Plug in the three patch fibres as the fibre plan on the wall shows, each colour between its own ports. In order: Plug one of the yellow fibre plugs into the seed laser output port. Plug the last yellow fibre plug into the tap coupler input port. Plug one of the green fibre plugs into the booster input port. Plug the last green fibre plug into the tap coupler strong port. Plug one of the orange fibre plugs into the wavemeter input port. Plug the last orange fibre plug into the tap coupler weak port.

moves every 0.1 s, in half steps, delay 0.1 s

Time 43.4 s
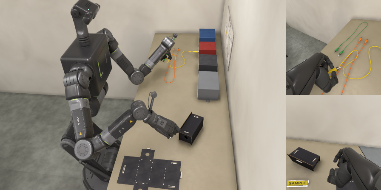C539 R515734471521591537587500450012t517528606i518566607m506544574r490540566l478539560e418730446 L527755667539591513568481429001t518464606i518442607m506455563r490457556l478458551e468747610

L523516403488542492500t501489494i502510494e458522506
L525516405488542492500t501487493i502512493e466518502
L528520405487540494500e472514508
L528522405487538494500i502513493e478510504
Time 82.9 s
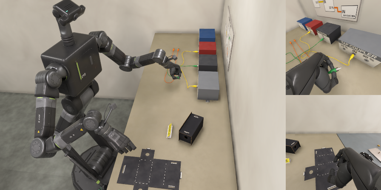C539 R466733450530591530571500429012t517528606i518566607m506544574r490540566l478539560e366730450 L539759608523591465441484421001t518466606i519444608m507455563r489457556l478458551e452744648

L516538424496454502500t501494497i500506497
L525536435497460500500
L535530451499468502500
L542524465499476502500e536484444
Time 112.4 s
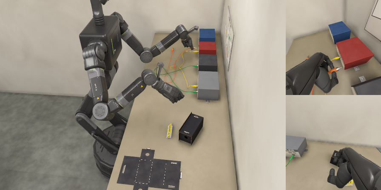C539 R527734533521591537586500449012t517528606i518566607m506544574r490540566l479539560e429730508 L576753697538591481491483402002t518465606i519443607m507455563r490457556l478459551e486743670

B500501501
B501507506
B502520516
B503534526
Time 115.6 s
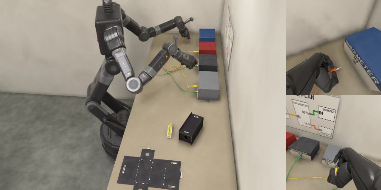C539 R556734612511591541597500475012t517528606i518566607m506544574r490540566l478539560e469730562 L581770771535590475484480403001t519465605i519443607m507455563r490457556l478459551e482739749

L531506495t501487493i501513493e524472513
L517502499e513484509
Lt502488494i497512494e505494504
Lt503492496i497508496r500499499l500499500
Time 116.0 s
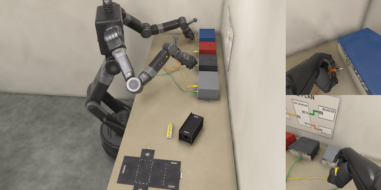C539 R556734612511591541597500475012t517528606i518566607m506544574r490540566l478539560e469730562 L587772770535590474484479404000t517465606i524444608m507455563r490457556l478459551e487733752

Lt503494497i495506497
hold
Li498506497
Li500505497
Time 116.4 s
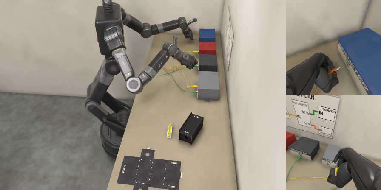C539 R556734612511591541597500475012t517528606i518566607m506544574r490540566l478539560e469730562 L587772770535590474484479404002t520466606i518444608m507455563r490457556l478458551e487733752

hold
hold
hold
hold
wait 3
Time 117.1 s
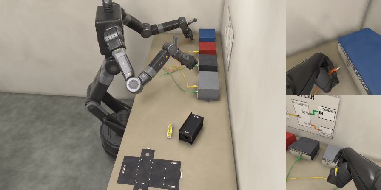C539 R556734612511591541597500475012t517528606i518566607m506544574r490540566l478539560e469730562 L587772770535590474484479404002t520465606i518443608m507455563r490457555l478458551e487733752

L506498500500506500500
L516496500502510501500
L518496500502512501500
L517496499500510500500
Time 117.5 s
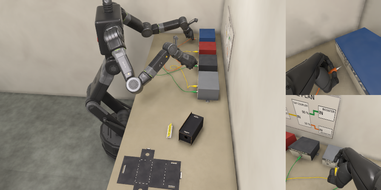C539 R556734612511591541597500475012t517528606i518566607m506544574r490540566l478539560e469730562 L589771770533590473479479404002t520465606i518443608m507455563r490457555l478458551e488731752

L513498501
L511496499500502500500
L508498499
L508496499
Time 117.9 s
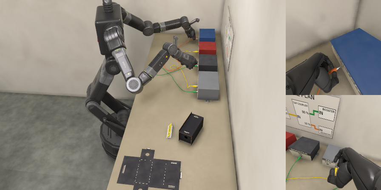C539 R556734612511591541597500475012t517528606i518566607m506544574r490540566l478539560e469730562 L593771769532590472475479405002t520465606i518443608m507455563r490457555l478458551e492728751

hold
Lt500493497i501507497
R499498502 Lt500491496i501508496
Lt501490495i502509495
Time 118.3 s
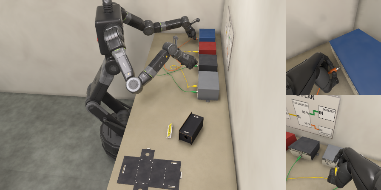C539 R556734612511591541597500475012t517528606i518566607m506544574r490540566l478539560e469730562 L593771770532590472476479405001t519465606i518443608m507455563r490457555l478458551e492727751

Lt501489494i502511494
L501498498t502485492i503514491r500500501l501501501
L504498498t503477485i505522484m500501501r500501501
L508496497t504473481i506525480
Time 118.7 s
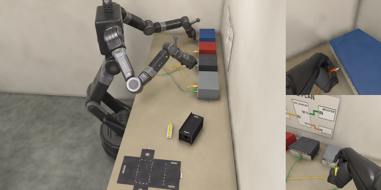C539 R556734613511591541597500475012t517528606i518566607m506544574r490540566l478539560e469730562 L594772770532591472476479405001t519464606i518443608m507455563r490457556l478458551e493727751

L511496494t504473480i506525479
L512494495t504473480m500499500
L510494495i507526479m500499499r500499499
Ll500500499
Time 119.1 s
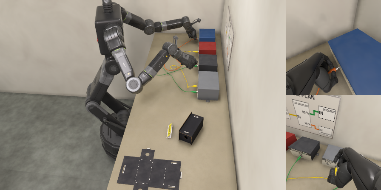C539 R556733613511591541597500475012t517528606i518566607m506544574r490540566l478539560e469730562 L595772769532591472476479405000t518463606i518443608m507455563r490458557l478459551e494725750

hold
hold
L501496498t502485492i503515491
L496498502t500501500i500501500l500500501
Li500499500
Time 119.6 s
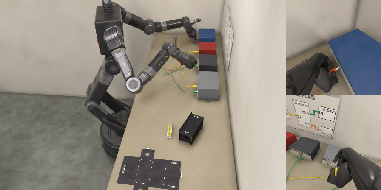C539 R556733613511591541597500475012t517528606i518566607m506544574r490540566l478539560e469730562 L595772769532590472476479405000t518463606i518443608m507455563r490457556l478459551e494725750

Lt500502500i500499500
Lt500501499i500498499
L494498500t500502500i500498499
L489498501500496500500t500504500i499497499
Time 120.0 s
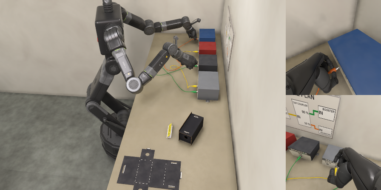C539 R556734612511591541597500474012t517528606i518566607m506544574r490540566l478539560e469730562 L595772769532590472475479405003t518466606i518440608m507455563r490457556l478459551e494726750

L482498503500490500500t500503500
L480496501500488497500t500501500m500501503r500501502l501500501
L480496501500490497500m500501506r500501503l501503503
L487496502500494500500r500502506l501503504
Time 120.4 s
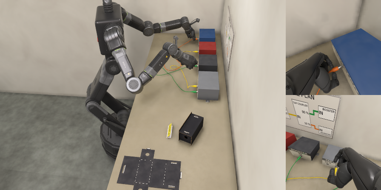C539 R556734612511591541597500475012t517528606i518566607m506544574r490540566l478539560e469730562 L592772769534590474481479404008t518469606i518438608m507455563r490457556l478459551e491729750

Lm500500506r500501503l501501505
Lm500500506r500500502l501500504
Lt499498500i500502500m500501506r500501505l500500504
Lt499495500i500505500l500500503
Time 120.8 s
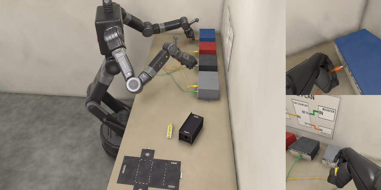C539 R556734612511591541597500475012t517528606i518566607m506544574r490540566l478539560e469730562 L590771769535590475483479404007t518469606i518437608m507456571r490458561l479461557e490730750

hold
Li500505500
Li500505500
Li501505500
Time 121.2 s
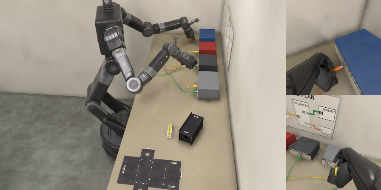C539 R556734612511591541597500475012t517528606i518566607m506544574r490540566l478539560e469730562 L591771769535590475483479404000t517464606i518442608m507457574r490460566l478461560e490730750

Lt500499501i500501500
Lt501498501i500499500
Lt501497498i501505497m500500499
Lt502488492i503514491m500500497r500500497l501500498
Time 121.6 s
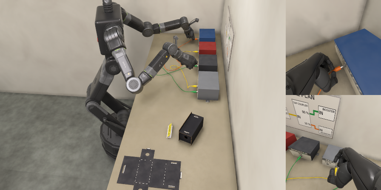C539 R556734612511591541597500475012t517528606i518566607m506544574r490540566l478539560e469730562 L590771769535590475483479404000t517463607i519444608m507457575r490460566l478461560e490730750

Lt502487490i504516489
L504498498t502489493i503513492m500500497r500500497l501499497
L511496496t502486491i503516490m500500497r500500497l501500497
L515494492t503483490i504518488m500500497
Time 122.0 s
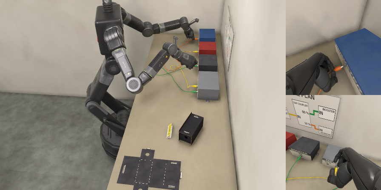C539 R556734613511591541597500475012t517528606i518566607m506544574r490540566l478539560e469730562 L590772770534590475484479404000t517462605i519446608m507457572r490460563l479461557e490730750

L520492489t503481488i504520486m500500497r500500497l500500498
L523492486t504479486i505522483m500500497r500500497l500500498
L523490483t505477484i506524480m500500497l500500498
L522488484m500500497r500499497l500499498
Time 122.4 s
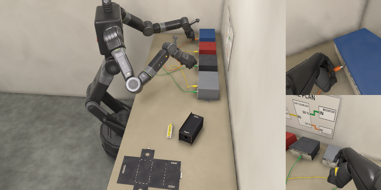C539 R555733613511591541597500475012t517528606i518566607m506544574r490540566l478539560e469730562 L591772769534591475485479403000t516461605i519446608m507457567r490460559l479461554e492728749

L520488489m500500497l500499498
L518490495
L518492495
L515494492m500499499r499499499l500499499
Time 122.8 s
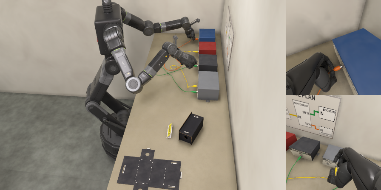C539 R555733613511591541597500475012t517528606i518566607m506544574r490540566l478539560e469730562 L592772769534591475484479403000t516460605i519445608m507457564r490459557l479460552e493727749

L516496488
L516494488
L516492488m500499499r500498499
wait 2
L509494492
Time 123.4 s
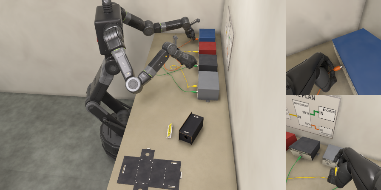C539 R555733613511591541597500475012t517528606i518566607m506544574r490540566l478539560e469730562 L592772769534591475485479403000t515460604i519445608m507455563r490457556l478459551e493727749

L504494495
L498496499
L494498500
L494498500
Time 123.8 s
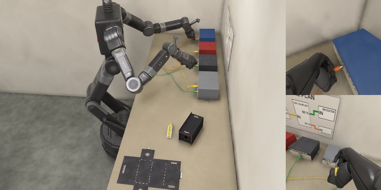C539 R556734612511591541597500474012t517528606i518566607m506544574r490540566l478539560e469730562 L592772769535590475484480403000t516460605i519446608m507455563r490457556l478459551e492728750

hold
Lt505477483i506524480
hold
Lt504477483i506524481
Lt503484489i504517487m500501503r500501502l500500501
L496498499t501498497i501501496m500502507r500502505l500501503
Lt500509501i499489500m499500508r500504507l500501505
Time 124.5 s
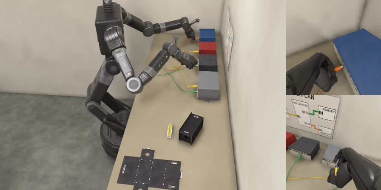C539 R556734612511591541597500474012t517528606i518566607m506544574r490540566l478539560e469730562 L592772769535590475483479404000t517461605i519446608m507455563r490457556l478459551e491729750

Lt500512502i498487500m499500505r500502508l501501504
Lt500513503i498487501m499500506r500501505
Lt500506501i499495500m500500502r500499503l500500502
Lt500501499i500499500m500500502l500500502
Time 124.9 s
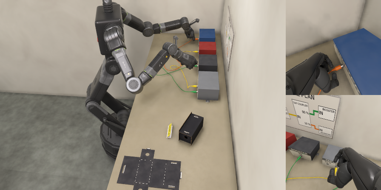C539 R556734612511591541597500475012t517528606i518566607m506544574r490540566l478539560e469730562 L591772769535590475483479404013t518473607i517433608m506457572r490460565l478460556e491729750

L497496503i500502500m500500501r500500501
L489482506
L478468513t500499500l500500501
L471462518500498500500m500500501
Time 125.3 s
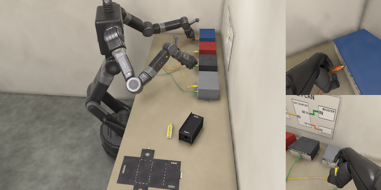C539 R556734612511591541597500475012t517528606i518566607m506544574r490540566l478539560e469730562 L590770770535590475483480404012t518472606i517434608m506457574r490460566l478460558e489731751

L469460521
L465460525500498500500l501501501
L457458534500496500500
L442458548500494500500
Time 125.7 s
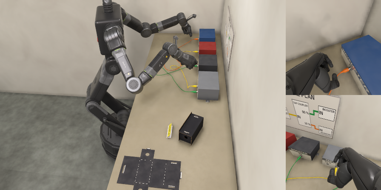C539 R556734612511591541597500475012t517528606i518566607m506544574r490540566l479539560e469730562 L584762774535590476485480403011t518472606i517434608m506457574r490460566l478460559e486733754

L432454560501492498500e459514547
L425454567500492500500
L424456569502492501500
L428462564502492501500
